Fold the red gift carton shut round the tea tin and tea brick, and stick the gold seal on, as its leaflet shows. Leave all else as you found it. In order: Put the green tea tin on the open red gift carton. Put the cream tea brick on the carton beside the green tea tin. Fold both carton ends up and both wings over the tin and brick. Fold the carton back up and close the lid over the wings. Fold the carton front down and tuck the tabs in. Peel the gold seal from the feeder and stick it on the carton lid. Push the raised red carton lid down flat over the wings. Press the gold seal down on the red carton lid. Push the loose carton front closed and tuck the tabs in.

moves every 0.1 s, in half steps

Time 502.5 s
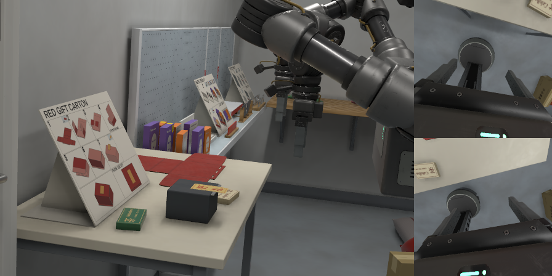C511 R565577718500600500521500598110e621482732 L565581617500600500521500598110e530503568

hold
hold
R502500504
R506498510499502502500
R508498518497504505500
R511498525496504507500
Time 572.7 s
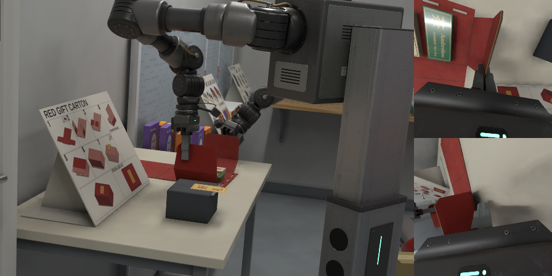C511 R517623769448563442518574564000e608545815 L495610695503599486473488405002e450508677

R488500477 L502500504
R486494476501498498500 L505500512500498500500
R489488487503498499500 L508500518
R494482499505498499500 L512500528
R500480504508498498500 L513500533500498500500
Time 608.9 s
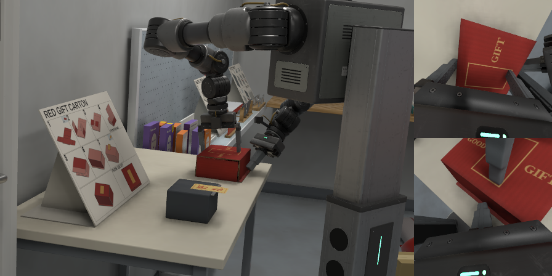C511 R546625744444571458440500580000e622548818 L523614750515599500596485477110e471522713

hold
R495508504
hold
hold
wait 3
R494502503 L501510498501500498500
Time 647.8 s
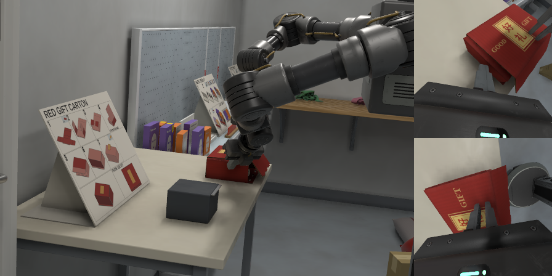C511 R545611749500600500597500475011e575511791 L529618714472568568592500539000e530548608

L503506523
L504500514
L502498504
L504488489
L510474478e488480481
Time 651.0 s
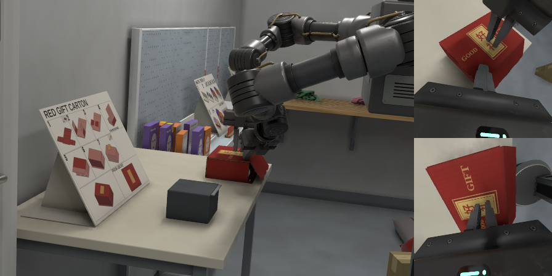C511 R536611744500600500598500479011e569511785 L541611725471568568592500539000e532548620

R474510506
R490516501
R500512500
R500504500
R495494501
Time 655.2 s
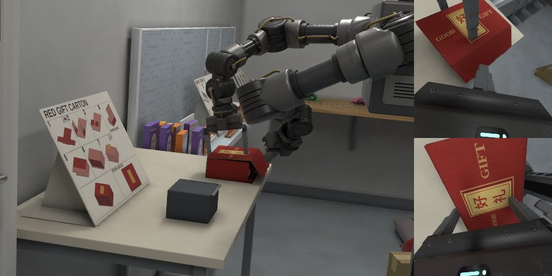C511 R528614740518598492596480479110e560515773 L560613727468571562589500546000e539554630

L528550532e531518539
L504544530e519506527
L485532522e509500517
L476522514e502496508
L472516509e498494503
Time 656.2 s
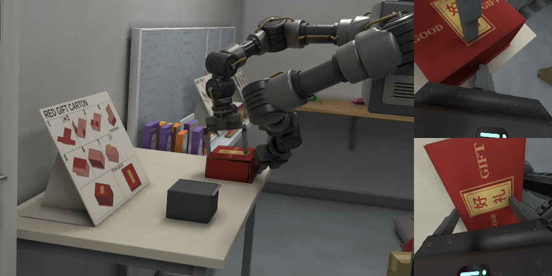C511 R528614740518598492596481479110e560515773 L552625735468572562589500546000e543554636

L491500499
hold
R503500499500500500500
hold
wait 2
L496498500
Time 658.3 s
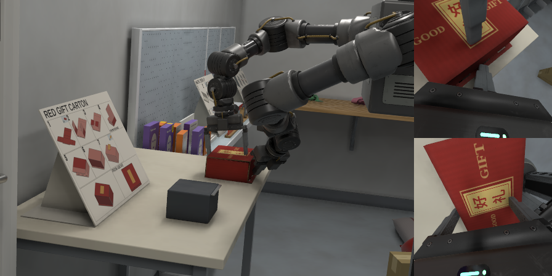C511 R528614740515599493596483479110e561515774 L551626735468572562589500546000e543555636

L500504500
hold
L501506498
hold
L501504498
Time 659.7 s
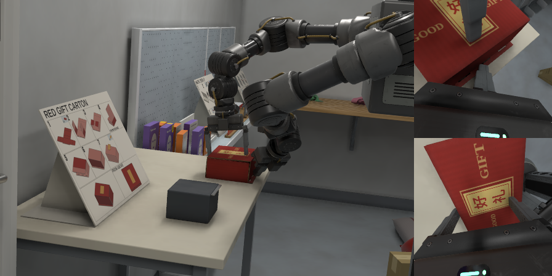C511 R528614740515599493596484479110e561515775 L552627735468572562589500546000e543555636

hold
R500502500499500497500 L497498501
L496496500
R503500499
hold
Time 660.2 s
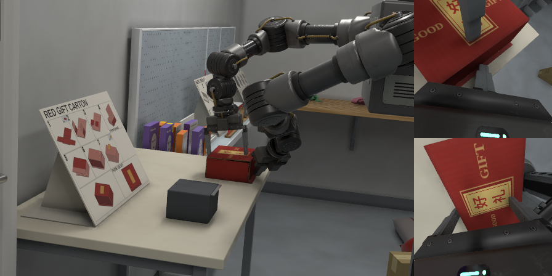C511 R528614740516598493596482479110e561515774 L552626735468572562589500546000e543555636

L497498501
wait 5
L500500500
hold
hold
hold
R500502500499500502500 L498502499
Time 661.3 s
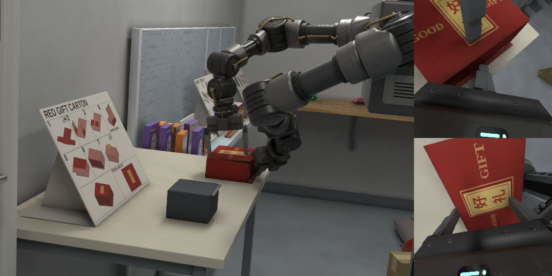C511 R528614740516598493596483479110e561515774 L552627735468572562589500546000e543555636

R500502500500500504500 L500504500
L500504500
R503502499501500503500
R503504499501500503500 L500504500
R503504499501500503500
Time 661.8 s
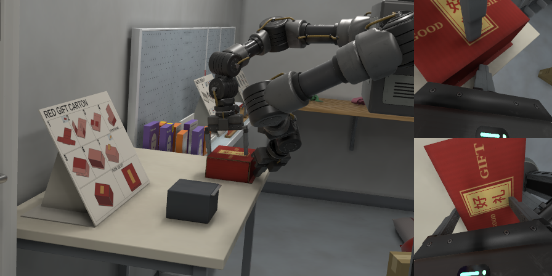C511 R528614740514599493597485479110e562515775 L552627735468571562589500546000e543556636

hold
hold
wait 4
R503504499501500503500 L504498500e498494503
R503506499501500505500 L510496499
L514494496
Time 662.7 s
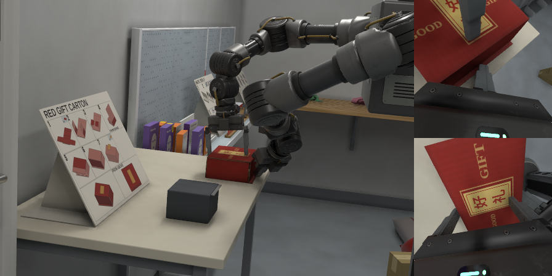C511 R528614740513599494597486479110e562515776 L553627734468572562589500546000e543555636

R502508501501500505500 L514496496
L508498498
hold
hold
hold
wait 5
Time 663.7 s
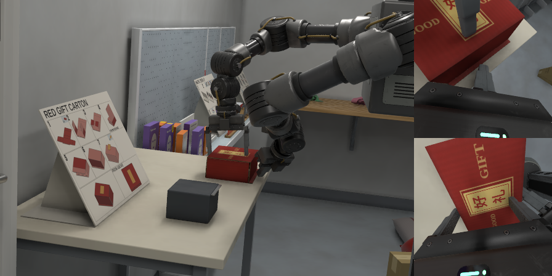C511 R528614740511599494597488479110e562515776 L555627734468572562589500546000e544556636

R500508500499500502500
hold
R500506500500500500500
R500504500500500500500
R500504500500500500500
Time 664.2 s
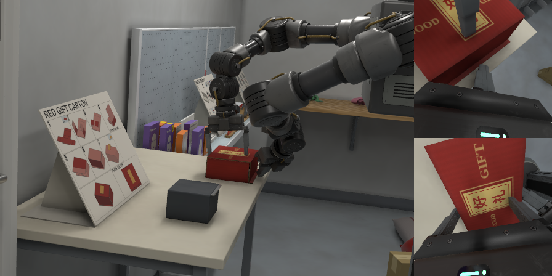C511 R528615740513599494597486479110e562515775 L555627734468572562589500546000e544556636

R500502500500500500500
R499500502498500499500
R497500501
R496498500500500500500
R496496500
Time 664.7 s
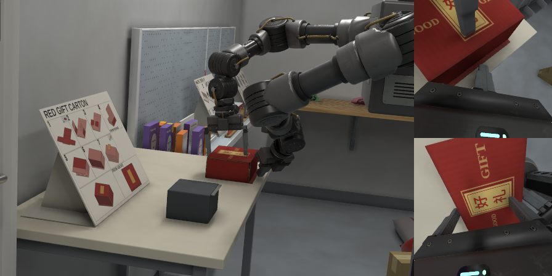C511 R528614740514599493597485479110e562515775 L555627734468572562589500546000e543556636

R495494501
R495494501
hold
hold
hold
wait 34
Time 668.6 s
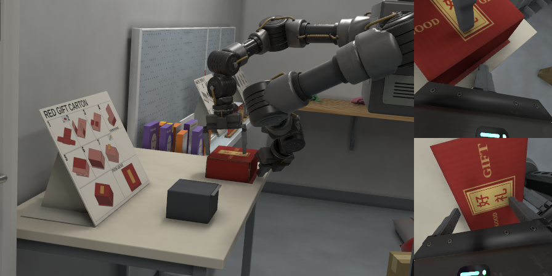C511 R527614741514599493597485479110e561514775 L555627734468572562589500546000e543556636

R498484499 L514490483
R496468500 L530482464500500500514
R496450500 L540472447500500500510e486502469
R497438501 L545466438500500500537e486504464
R500428500502500501500 L544460435e491512460
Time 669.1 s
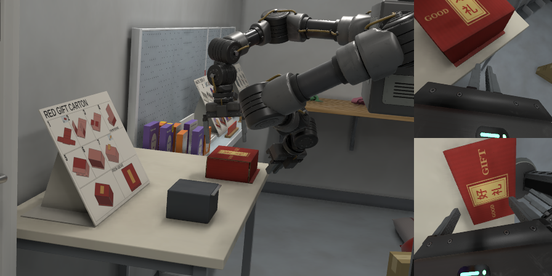C511 R526602741514599493597485479110e562508776 L563620722468572562589500546020e541556630

R504424498501500503500e510444510 L540458438500500500540e499524458
R504420498501500503500e513436510 L538454439500500500537e512540456
R507422500501500503500e513430505 L536456442500500500540e535562460
R504440500e512444503 L528464456500500500535e555578469
R503460499 L519474474e576592479
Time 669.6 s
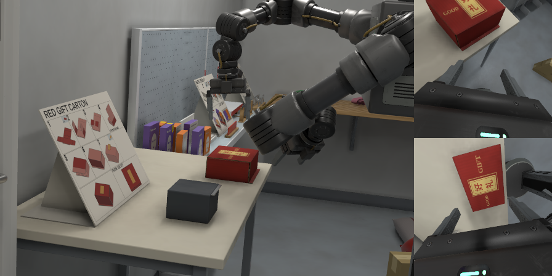C511 R527584741511599494597488479110e565492778 L572609708468571562589499546091e545569619

R503472499500500500500 L516480484e625620484
R502474501 L513482485e675638485
R503474499501500503500 L512484479e710626487
R504472498e507474500 L513486470499498502515e721594493
R503470499 L515486462e708560500
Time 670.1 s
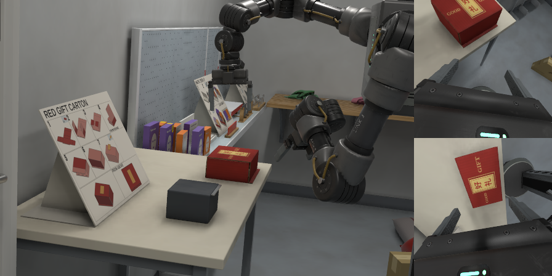C511 R528577741510599494597489479110e567487779 L575604702469571563589499545106e590598614

R503476499 L514484464499496502505e652528500
R500486500 L509486477e581508496
R497494501 L502492492e522500494
L499498497e496500491
L499498497500500500500e491502488
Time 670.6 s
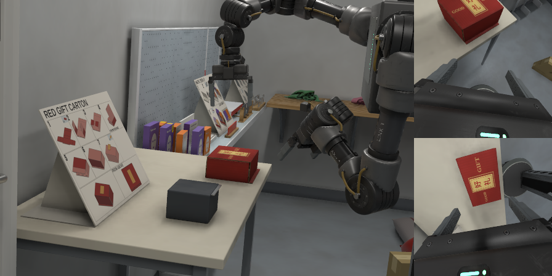C511 R527574741510599494597489479110e568484778 L577602698467572562588500547110e611602613

L501498498
hold
hold
hold
hold
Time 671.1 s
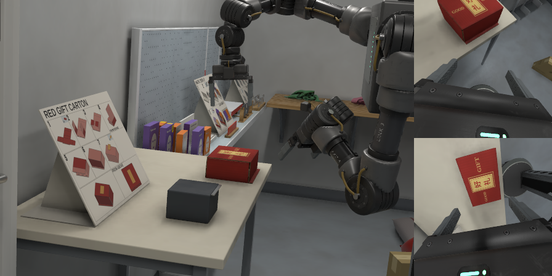C511 R527574741510599494597489479110e568484778 L577602698467572562588500547110e611602612

hold
hold
hold
hold
hold
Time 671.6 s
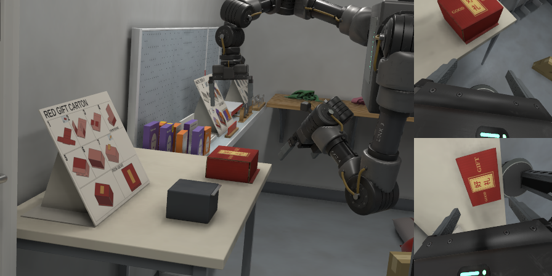C511 R527574740510599494597489479110e568484778 L577602698467572562588500547110e611602612

hold
hold
L500500500
hold
hold
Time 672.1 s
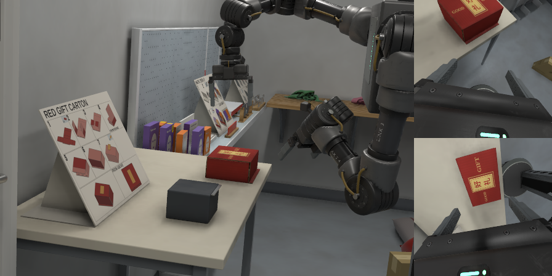C511 R527574740510599494597489479110e568484778 L577602698467572562588500547110e610602612

done
